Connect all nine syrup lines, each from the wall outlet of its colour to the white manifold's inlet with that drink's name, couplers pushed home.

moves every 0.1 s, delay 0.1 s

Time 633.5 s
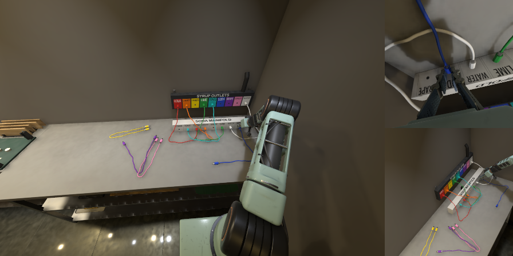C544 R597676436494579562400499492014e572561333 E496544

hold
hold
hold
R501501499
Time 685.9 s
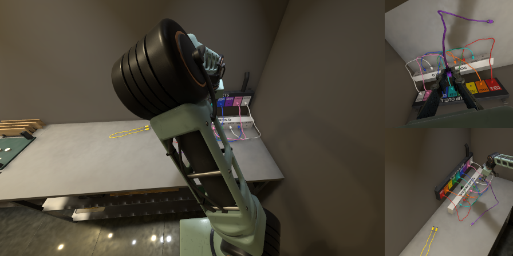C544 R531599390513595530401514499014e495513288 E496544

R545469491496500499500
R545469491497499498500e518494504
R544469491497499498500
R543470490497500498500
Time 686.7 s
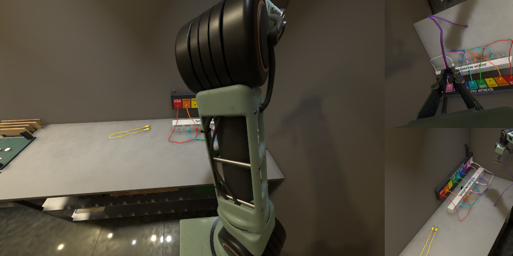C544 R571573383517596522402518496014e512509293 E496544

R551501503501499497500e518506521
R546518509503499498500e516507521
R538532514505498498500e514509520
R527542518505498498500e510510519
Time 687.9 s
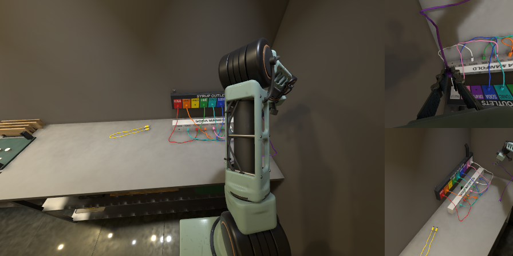C544 R606622403518590541403523494014e532525320 E496544

R514550520506498499500e526522519
R514549519506499499500e527523518
R513549519506499500500e528525517
R512548521505498500500
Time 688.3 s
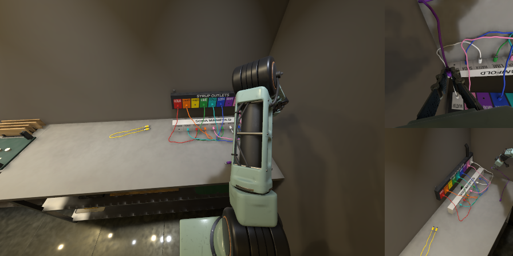C544 R613644411517586548403523493014e544536329 E496544

R511544521504499499500
R509540521
R506537522
R506536522501499500500
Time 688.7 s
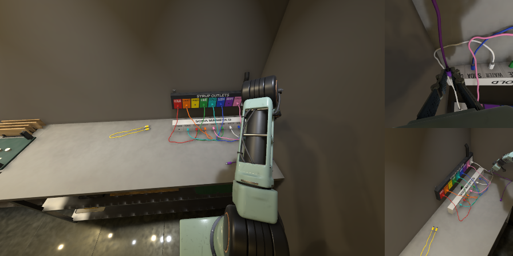C544 R618662420517584551403524493014e552550336 E496544

R505535522
R505529519
R501523516
R495512509
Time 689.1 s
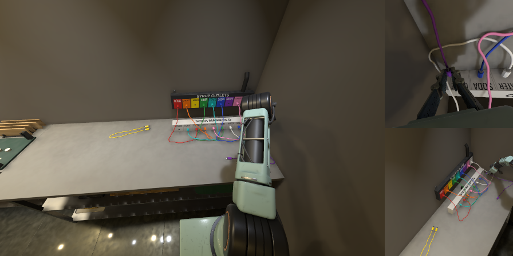C544 R620675427516584552403523493014e557564340 E496544

R488504503e490501503
R484499500
R485500499
R492500499
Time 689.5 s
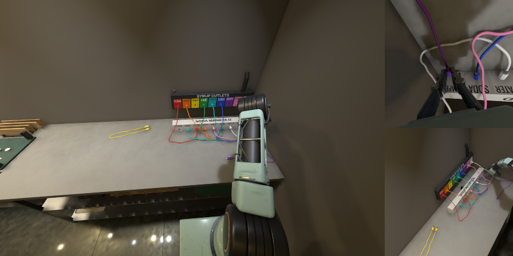C544 R614676428517584552403524493014e553563341 E496544

R497500500
hold
hold
R499500503500500499500
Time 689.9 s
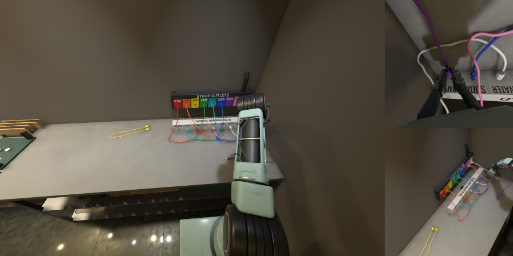C544 R614676428517584552403524493014e553563341 E496544

R499501505
R499501507
R500500508
R500500509
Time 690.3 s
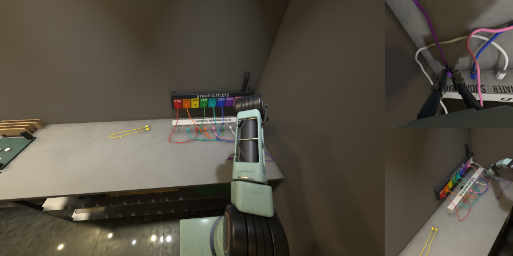C544 R613676431517584552403525493014e552565342 E496544

R499500510
R499500507
R500499503501500500500
hold
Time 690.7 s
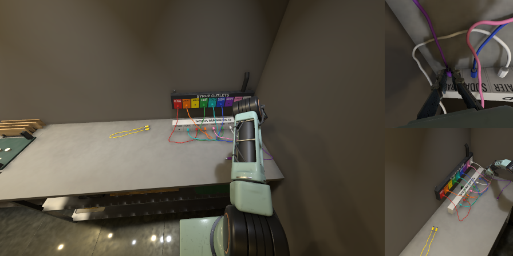C544 R613676433517584551403524493014e551568343 E496544

hold
R500498507502500500500
R499497512
R499496514503500500500
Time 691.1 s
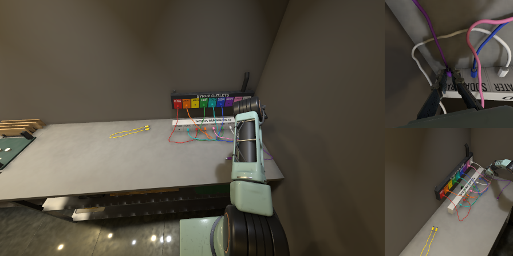C544 R613676434517584552403524493014e551569343 E496544

R499496514504499500500
R499496517
R499495519505499499500
R499495517505500499500
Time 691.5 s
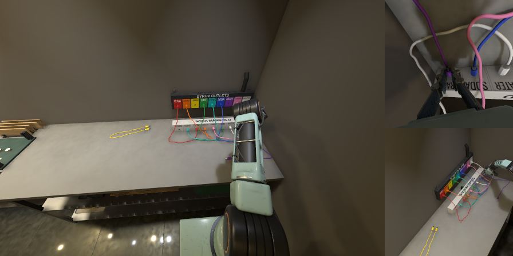C544 R613676436516584553403524492014e552570344 E496544

R499495515
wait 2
R499497515
R498499513
R499499509503501499500
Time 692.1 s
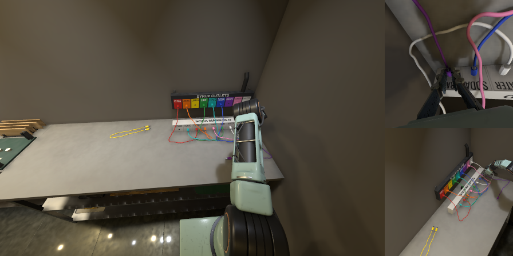C544 R613676436517583553403524493014e552570344 E496544

R499500504501501499500
R499500501500501500500
R499500499
hold
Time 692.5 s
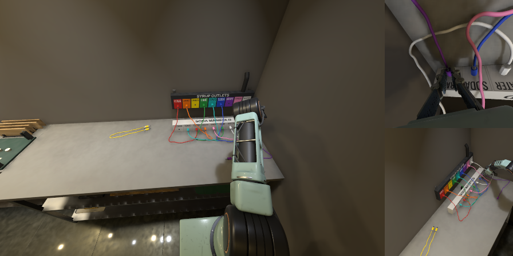C544 R613676435518583553403525494014e551569343 E496544

R499500499499500500500
hold
R500500499500500500500
hold
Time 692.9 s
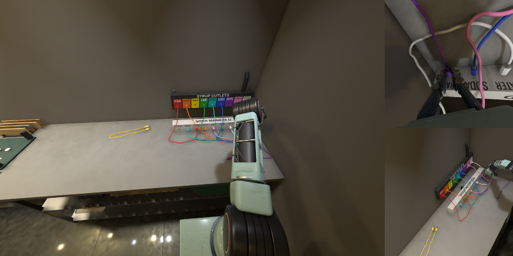C544 R613676436518583553403525494014e551569343 E496544

hold
R500500498499500500515
hold
R500500499500500500500
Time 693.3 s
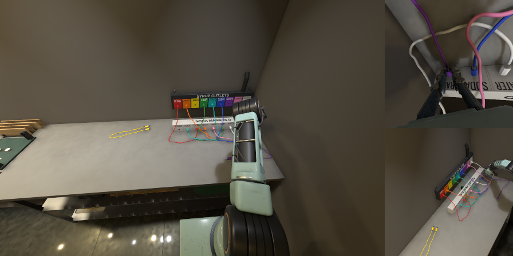C544 R613676435518584552403525493026e551569343 E496544

hold
R500498499
R497488492500498501500
R494477484500495501500e501468490
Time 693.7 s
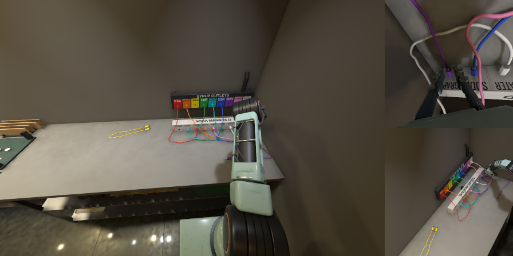C544 R612675434517583552403524492029e551566342 E496544

R494466476501493501500e502457485
R492462472500492501500
R490459471500490502500
R487458471500488503500
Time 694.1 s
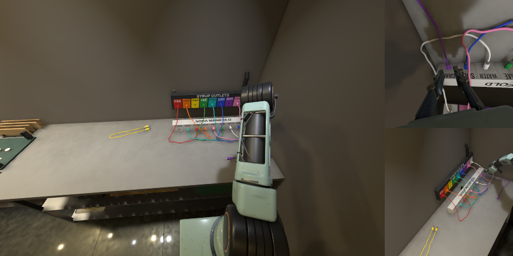C544 R609659423509583555405523481029e553547334 E496544

R486456471500485503500
R484458474500482503500
R484461476500481504500
R484466479499481504500
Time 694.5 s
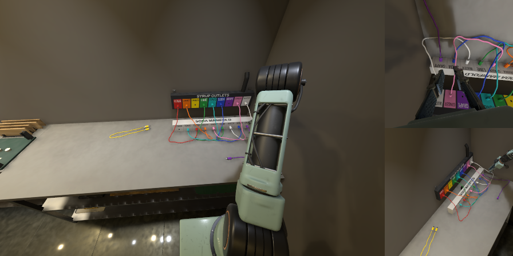C544 R602640412493582557411520459029e555531323 E496544

R482472478499480504500
R480479477499480504500e504491489
R479487474499480504500
R476493473499480504500
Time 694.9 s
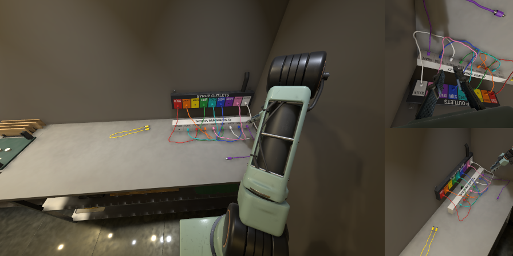C544 R594630402473582551426516435029e557525317 E496544

R476500471499481504500
R475506469498480504500
R474511469498480504500
R476515471498480504500
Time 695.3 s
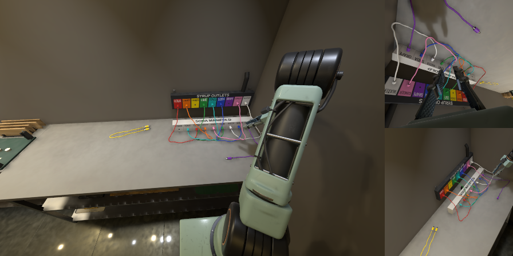C544 R583632389456580539447511416029e559524314 E496544

R477520473498480503500
R481524476497481503500
R482529477497480503500
R484532480497480503500e506522518
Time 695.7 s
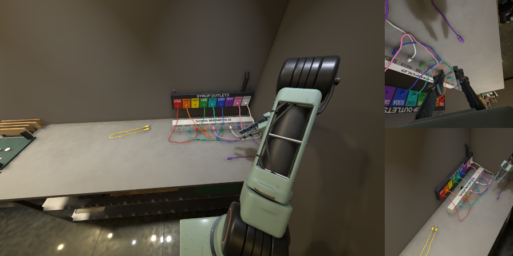C544 R574642378443579521473507404029e563530318 E496544

R486534483497481502500e505526520
R487537484497481502500e505528520
R488537485497482502500
R490535486497483501500
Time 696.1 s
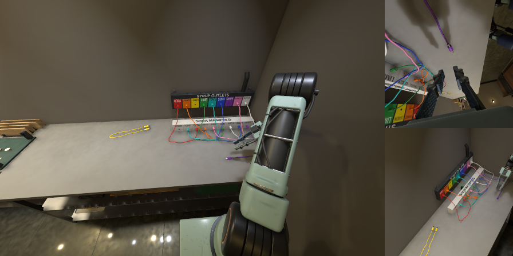C544 R568658370436577501501502400029e565542327 E496544

R493530490498487501500
R495523495499491501500
R499512497499495500500
R499504499
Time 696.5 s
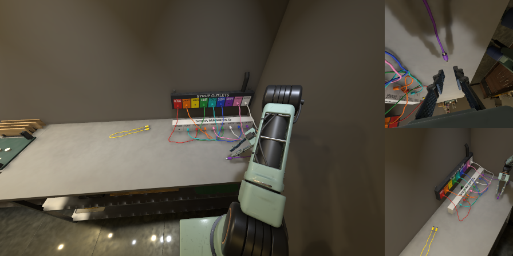C544 R566668367436576489517500401029e567551331 E496544

hold
hold
R501511502500501500500
R502522503
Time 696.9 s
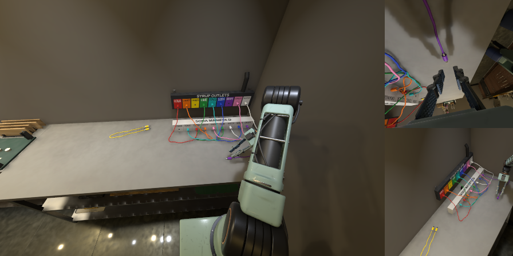C544 R566669368436576489516500401029e567552332 E496544

R502525502500501500500e503518507
R501521502
R500518501
R500515500
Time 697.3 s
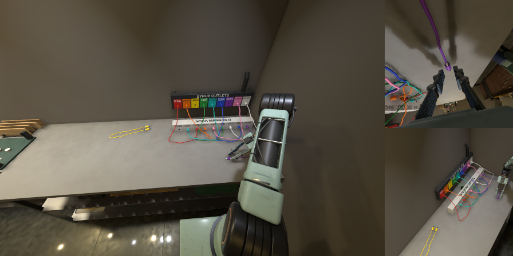C544 R567679368436576490515500401029e569559334 E496544

R500508500
hold
hold
R500499500500501500471
hold
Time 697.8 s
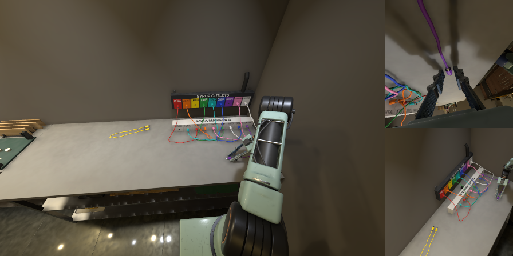C544 R567681368436576490515500401029e569561335 E496544

hold
hold
hold
hold
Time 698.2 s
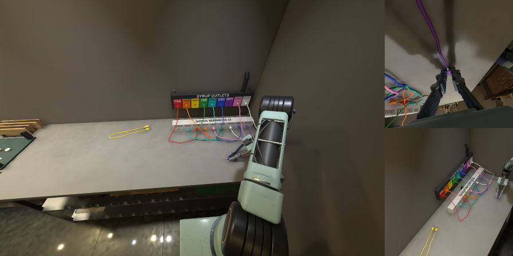C544 R567681368436576490515500401015e569561335 E496544

hold
hold
R500487500501502500500
R500472502501505500500
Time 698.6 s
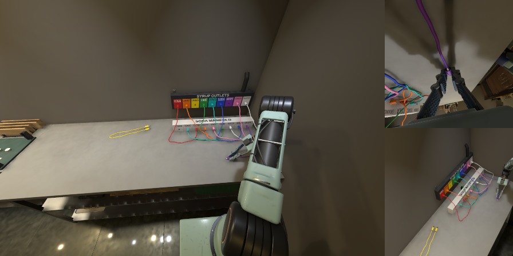C544 R566681368436576491514500401014e569559334 E496544

R501460507502510500500
R501456513502515500500e492465485
R502456519502518500500
R501460522502518500500
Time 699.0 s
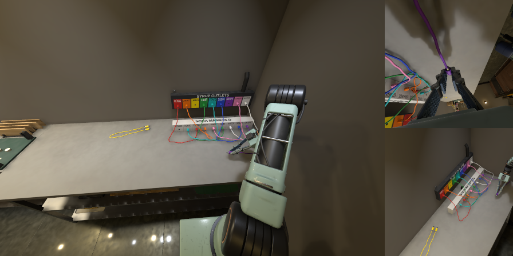C544 R567663373436577505496503400014e566543327 E496544

R502462524503519500500
R502464525503519500500
R502468527503519500500
R503474530503519500500
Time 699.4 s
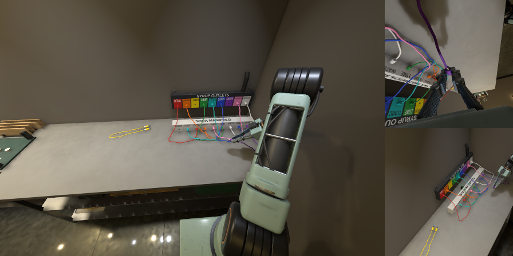C544 R568647383441577525469507405014e562531320 E496544

R504478533503520499500
R504482535503520498500e485488496
R504487538503519498500e484493500
R504492541503519498500
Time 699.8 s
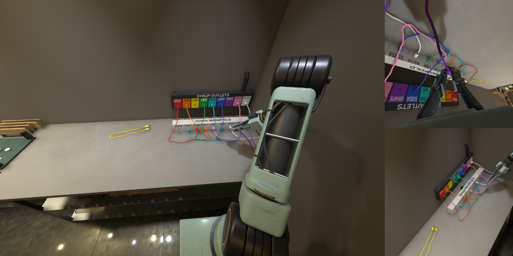C544 R570638398452576544443511419014e556527318 E496544

R505496543503520498500
R505497544503520498500
R505498544502520497500
R505498545502520497500
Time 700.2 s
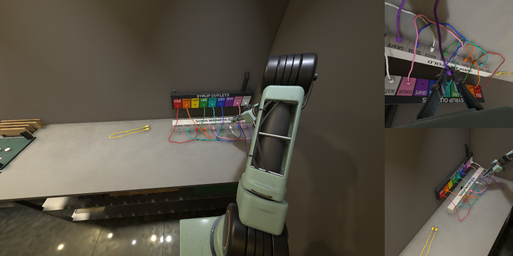C544 R572636416469576558422515439014e551528321 E496544

R504498544502519497500
R505496545502520497500
R505496545501520497500e472517519
R505498545501519497500e468524522
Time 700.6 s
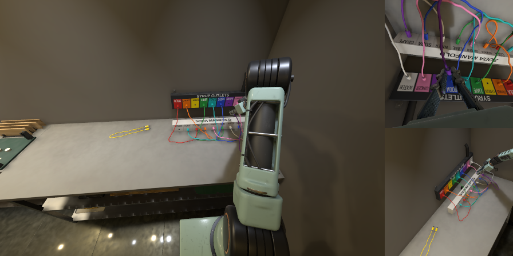C544 R574635436490576565408519464014e541534328 E496544

R503506543502518496500
R501513540502516497500
R499516532501512497500
R499516523501508498500
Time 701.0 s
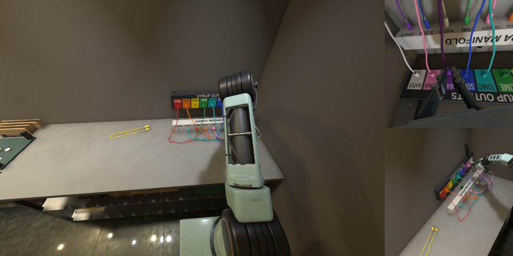C544 R575639453509575565403523488014e529549338 E496544

R499510512501504499500
R501504503
hold
hold
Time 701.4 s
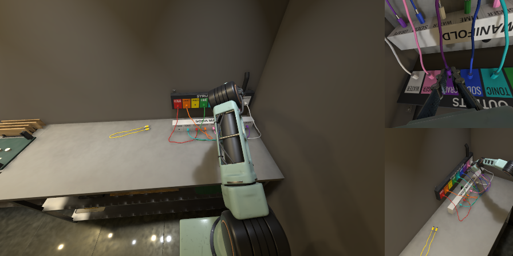C544 R575642457514574565403524493014e528553340 E496544

R503500508
R505500515500499499500
R504501515
R501500511
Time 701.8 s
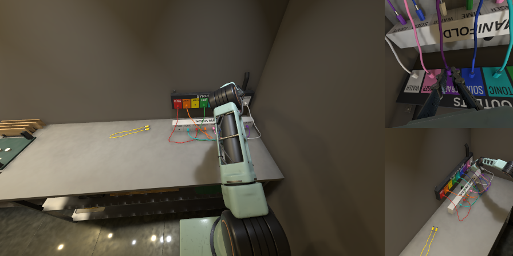C544 R576643461514575565403525493014e529559342 E496544

R500499510
R499499510
R499500507501500500500
hold
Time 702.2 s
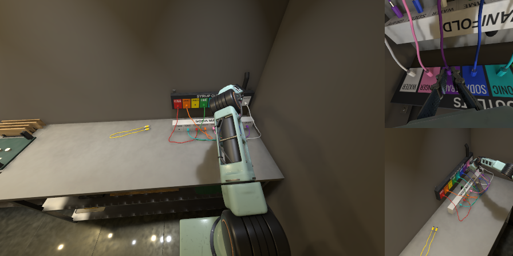C544 R576643465514575565403525492014e530563343 E496544

hold
R499497509
R499496513
R498496516503500500500
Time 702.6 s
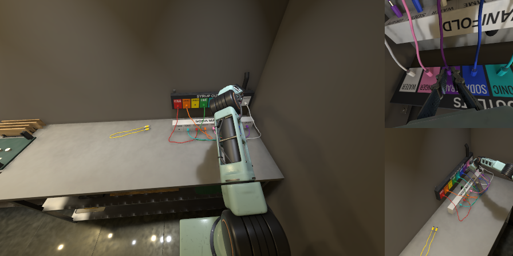C544 R576643466514575564403524492014e531565344 E496544

R498496515504500500500
R498496518505500500500
R498495520506500500500
R498495520
